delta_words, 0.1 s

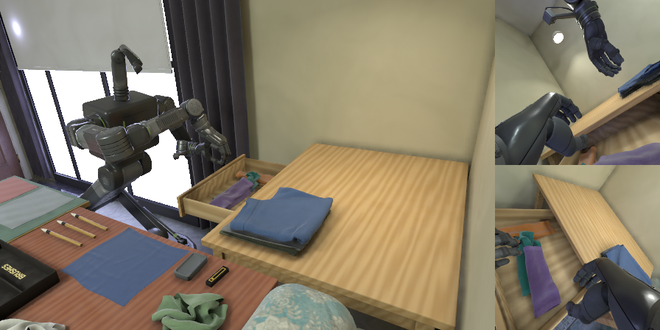R -162 507 1255, -17 99 1, 98 17 -5, 38, tips 15 20 124, 21 73 125, 4 73 125, -13 74 122, -28 76 109. L -155 573 1416, 75 56 -36, -51 83 24, 32, tips 15 -24 124, 21 -70 125, 4 -71 126, -13 -71 122, -27 -73 110. Base. Camera 1413, -3 40 92, 100 7 0

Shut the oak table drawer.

R right 1 open 1t500500500i500500500m500500500r500500500l500500500 L right 1 open 1t500500501i500500500l500500500 B499500500
